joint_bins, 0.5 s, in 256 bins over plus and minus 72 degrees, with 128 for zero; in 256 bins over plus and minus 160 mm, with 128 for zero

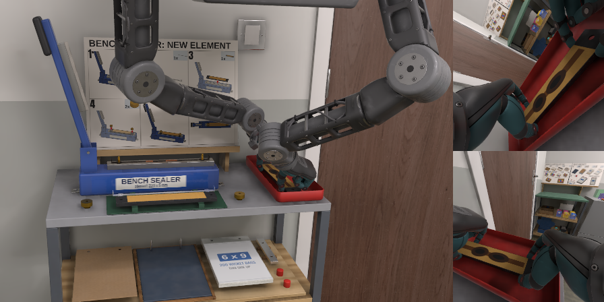R joints -39 7 -37 96 -68 -76 159, 177 -155 19, 50 2 -87, 5 -100 1, 23, tips 16 21 124, 16 72 125, 6 45 63, -10 43 55. L joints 13 6 -71 75 1 -31 -21, 341 -146 19, 45 2 -89, -5 100 -1, 23, tips 15 -21 124, 15 -73 125, 6 -45 63, -10 -43 56. Torso joints 566. Base. Camera -1015 331 504, 93 -23 -29, -23 -97 4

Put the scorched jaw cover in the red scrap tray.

128 128 128 128 128 128 128 79 129 120 129 128 135 129 128 128 128 128 128 128 128 128 128 128 128 128 128 79 128 136 128 128 121 129 128 128 128 128 128 128 128 128 128 128
